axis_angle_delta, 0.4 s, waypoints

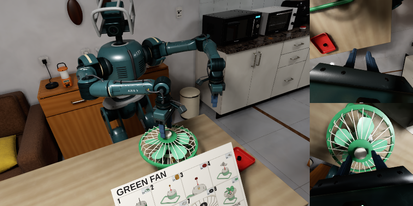R 570 -107 215, 1 0 -100, 48 -88 0, 58. L 543 229 195, 0 0 -100, -77 63 0, 28. Base. Camera 1110 -497 759, -72 46 -52, 58 81 -9

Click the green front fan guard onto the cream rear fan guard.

right position: -1.8 -15.3 2.1; rotation: -0.16 0.96 -0.22 0.1
left position: 0.0 0.0 0.0
base: 0.0 0.0 0.0
